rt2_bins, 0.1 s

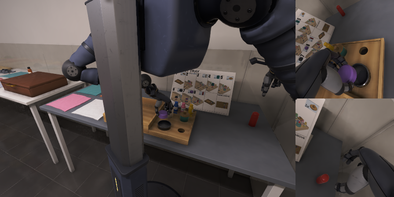R 648 -188 226, 0 0 -100, 97 23 0, 60, tips 15 9 125, 24 84 126, 7 84 126, -10 40 66, -21 39 60. L 193 123 115, 0 2 -100, -92 39 1, 47, tips 15 -15 124, 21 -77 125, 4 -78 125, -12 -71 122, -28 -73 109. Base. Camera -282 -368 534, 54 72 -43, 80 -61 -2

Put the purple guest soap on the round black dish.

0 128 128 128 128 128 128 96 128 128 128 128 128 128 128 128 128 128 128 128 128 128 128 129 126 123 128 128 128 169 128 128 128 128 128 128 128 128 128 128 128 128 128 128 128 128 128 128
